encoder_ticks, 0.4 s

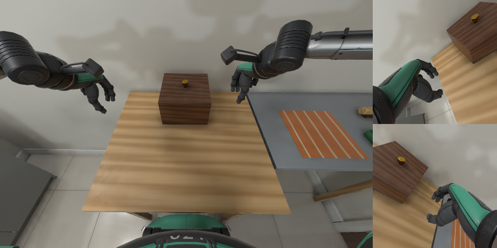R joints 128 56 -122 123 65 -62 75, 500 -172 196, 2 1 -100, 100 -3 2, 43, tips 15 18 125, 24 76 125, 7 75 125, -10 40 66, -22 39 60. L joints 95 80 -86 130 63 -69 54, 459 255 190, -1 0 -100, -100 2 1, 40, tips 15 -20 124, 24 -74 125, 7 -75 125, -10 -40 66, -22 -39 60. Torso joints 253. Base. Head 0 45. Camera 130 0 500, 62 0 -78, 0 -100 0
3506,2690,665,3443,2784,1340,2905,43,15,18,125,24,76,125,7,75,125,-10,40,66,-22,39,60,3129,2960,1071,3526,2763,1268,2660,40,15,-20,124,24,-74,125,7,-75,125,-10,-40,66,-22,-39,60,253,0,0,2048,2047,2560

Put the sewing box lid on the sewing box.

3541,2902,640,3547,2775,1308,2773,43,15,18,125,24,76,125,7,75,125,-10,40,66,-21,39,60,3129,2959,1071,3524,2762,1269,2659,40,15,-19,124,24,-74,125,7,-75,125,-10,-41,66,-21,-39,59,253,0,0,2048,2047,2559
